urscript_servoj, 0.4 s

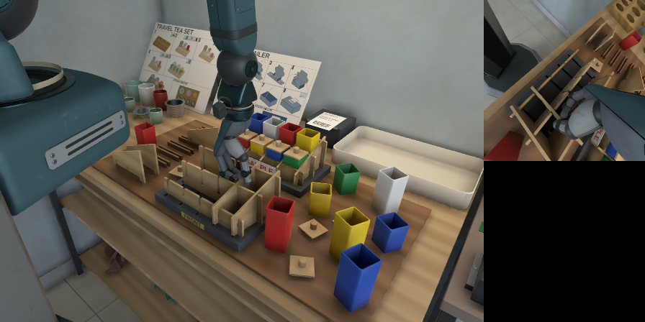R joints 22 49 124 8 -94, 373 -165 97, -19 -57 -80, 25 76 -60, 0, tips 19 39 123, 22 52 106, 3 53 112. Torso joints 748. Base. Camera -184 -377 498, 80 32 -51, 37 -93 0
servoj([0.3863, 0.8479, 2.1566, 0.1360, -1.6343])
rq_move(255)
set_thumb([0.019, 0.039, 0.123])
set_index([0.022, 0.052, 0.106])
set_middle([0.003, 0.053, 0.112])
set_torso([0.748])
set_base([0.000, 0.000, 0.0000])

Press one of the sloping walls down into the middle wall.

servoj([0.3757, 0.8469, 2.1569, 0.1376, -1.6503])
set_thumb([0.019, 0.065, 0.111])
set_index([0.021, 0.047, 0.105])
set_middle([0.005, 0.048, 0.111])
set_base([0.000, 0.000, 0.0003])
